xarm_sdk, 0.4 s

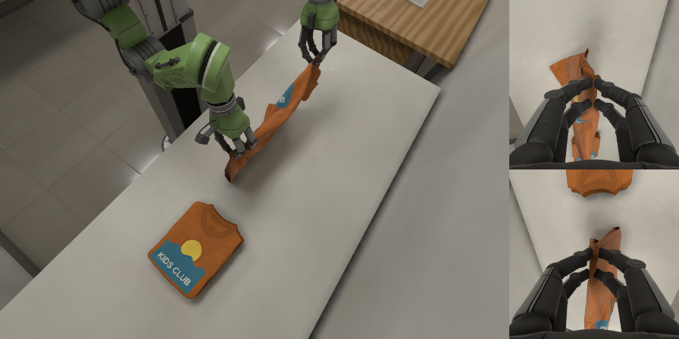R 437 -226 1058, 29 0 -96, -96 2 -29, 1, tips 19 -6 147, 18 11 147, -18 4 147, -18 -12 147. L 443 136 1113, 29 0 -96, 96 0 29, 0, tips 19 6 148, 18 -9 148, -18 -10 148, -18 6 148. Base. Camera 604 -450 1622, -16 33 -93, 80 60 8
right.set_servo_cartesian([437.4, -225.7, 1057.8, -162.9, 0.1, -91.1])
right.set_gripper_position(4)
right.move_thumb(18.7, -6.0, 147.5)
right.move_index(18.4, 10.6, 147.2)
right.move_middle(-18.4, 4.4, 147.0)
right.move_ring(-18.4, -11.7, 146.5)
left.set_servo_cartesian([442.6, 135.7, 1112.5, 163.2, -0.2, 90.2])
left.set_gripper_position(0)
left.move_thumb(18.5, 6.0, 147.6)
left.move_index(18.4, -9.3, 147.8)
left.move_middle(-18.4, -9.9, 147.6)
left.move_ring(-18.4, 6.0, 148.3)
base.move(0.0, 0.0, 0.0)

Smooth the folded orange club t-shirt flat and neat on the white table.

right.set_servo_cartesian([449.1, -225.9, 1117.5, -158.4, 0.1, -90.1])
right.set_gripper_position(1)
right.move_thumb(18.6, 23.4, 129.5)
right.move_index(18.4, -29.3, 120.3)
right.move_middle(-18.4, -33.0, 119.6)
right.move_ring(-18.4, 25.9, 122.9)
left.set_servo_cartesian([449.8, 155.8, 1150.2, 158.7, -0.1, 90.2])
left.move_thumb(18.7, -23.0, 128.5)
left.move_index(18.4, 32.2, 119.4)
left.move_middle(-18.4, 30.9, 120.0)
left.move_ring(-18.4, -35.8, 118.2)
base.move(-0.2, -0.1, 0.0)
